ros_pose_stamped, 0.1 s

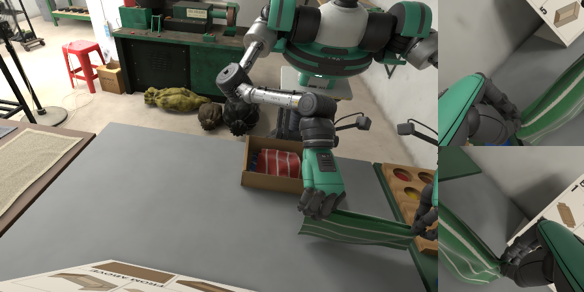R 668 -81 925, 13 1 -99, 97 23 12, 0, tips 15 38 125, 22 53 126, 4 53 126, -13 47 121, -28 49 109. L 669 122 925, 13 -3 -99, -97 22 -13, 0, tips 14 -37 124, 21 -49 125, 4 -50 126, -12 -47 122, -28 -49 109. Base. Camera 1012 -259 1357, -76 -10 -65, -17 98 5
right_pose: {position: {x: 0.6679, y: -0.0809, z: 0.9253}, orientation: {x: 0.620, y: 0.782, z: 0.043, w: 0.046}}
right_gripper: {position: 0.0000}
right_thumb: {thumb_x: 0.0152, thumb_y: 0.0383, thumb_z: 0.1252}
right_index: {index_x: 0.0221, index_y: 0.0528, index_z: 0.1263}
right_middle: {middle_x: 0.0038, middle_y: 0.0532, middle_z: 0.1262}
right_ring: {ring_x: -0.0126, ring_y: 0.0471, ring_z: 0.1212}
right_little: {little_x: -0.0280, little_y: 0.0492, little_z: 0.1093}
left_pose: {position: {x: 0.6692, y: 0.1222, z: 0.9247}, orientation: {x: -0.621, y: 0.781, z: -0.052, w: 0.039}}
left_gripper: {position: 0.0000}
left_thumb: {thumb_x: 0.0142, thumb_y: -0.0371, thumb_z: 0.1244}
left_index: {index_x: 0.0205, index_y: -0.0494, index_z: 0.1253}
left_middle: {middle_x: 0.0044, middle_y: -0.0505, middle_z: 0.1259}
left_ring: {ring_x: -0.0124, ring_y: -0.0472, ring_z: 0.1217}
left_little: {little_x: -0.0280, little_y: -0.0491, little_z: 0.1093}
base: {forward: 0.0000, left: 0.0000, turn_left: 0.000}

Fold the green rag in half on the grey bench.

right_pose: {position: {x: 0.6681, y: -0.0912, z: 0.9418}, orientation: {x: 0.620, y: 0.780, z: 0.060, w: 0.059}}
right_thumb: {thumb_x: 0.0161, thumb_y: 0.0568, thumb_z: 0.1184}
right_index: {index_x: 0.0205, index_y: 0.0421, index_z: 0.1223}
right_middle: {middle_x: 0.0043, middle_y: 0.0472, middle_z: 0.1231}
right_ring: {ring_x: -0.0125, ring_y: 0.0473, ring_z: 0.1216}
right_little: {little_x: -0.0278, little_y: 0.0499, little_z: 0.1093}
left_pose: {position: {x: 0.6684, y: 0.1114, z: 0.9416}, orientation: {x: -0.620, y: 0.780, z: -0.068, w: 0.051}}
left_thumb: {thumb_x: 0.0166, thumb_y: -0.0523, thumb_z: 0.1189}
left_index: {index_x: 0.0201, index_y: -0.0409, index_z: 0.1223}
left_middle: {middle_x: 0.0048, middle_y: -0.0464, middle_z: 0.1234}
left_ring: {ring_x: -0.0124, ring_y: -0.0474, ring_z: 0.1217}
left_little: {little_x: -0.0279, little_y: -0.0493, little_z: 0.1093}
base: {forward: 0.0000, left: -0.0001, turn_left: 0.000}
